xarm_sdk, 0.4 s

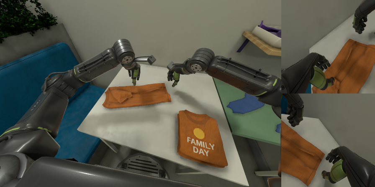R 538 -109 120, 0 1 -100, 95 32 0, 36, tips 15 21 124, 21 73 125, 4 72 125, -12 73 122, -28 75 109. L 506 100 131, -11 1 -99, -99 6 11, 37, tips 15 -21 124, 21 -73 125, 4 -72 125, -12 -73 122, -28 -75 109. Base. Head 9 49. Camera 100 11 492, 65 10 -75, 15 -99 0
right.set_servo_cartesian([538.4, -108.9, 120.3, 179.8, -0.6, 108.5])
right.set_gripper_position(321)
right.move_thumb(14.7, 21.3, 124.1)
right.move_index(21.2, 72.6, 125.1)
right.move_middle(4.2, 72.4, 125.1)
right.move_ring(-12.4, 73.0, 121.6)
right.move_little(-27.7, 75.0, 109.1)
left.set_servo_cartesian([506.2, 100.5, 130.6, 173.7, 0.1, -93.8])
left.set_gripper_position(325)
left.move_thumb(14.9, -20.9, 124.0)
left.move_index(20.9, -72.8, 125.0)
left.move_middle(3.7, -72.5, 125.1)
left.move_ring(-12.3, -72.9, 121.9)
left.move_little(-27.7, -74.7, 109.1)
base.move(0.0, 0.0, 0.0)
head.move(8.5, 48.8)

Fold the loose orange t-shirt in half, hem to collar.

right.set_servo_cartesian([511.4, -113.7, 107.5, 175.6, -0.7, 112.3])
right.set_gripper_position(323)
right.move_thumb(14.9, 21.0, 124.2)
right.move_index(21.2, 72.7, 125.1)
right.move_middle(4.2, 72.5, 125.1)
right.move_ring(-12.3, 73.0, 121.6)
right.move_little(-27.6, 75.2, 109.1)
left.set_servo_cartesian([542.0, 49.1, 120.0, 172.5, 0.0, -91.7])
left.set_gripper_position(327)
left.move_thumb(15.1, -20.7, 124.0)
left.move_index(20.9, -72.9, 125.0)
left.move_ring(-12.2, -73.0, 121.9)
left.move_little(-27.6, -74.9, 109.0)
base.move(-0.2, -0.1, 0.0)
head.move(8.6, 48.8)
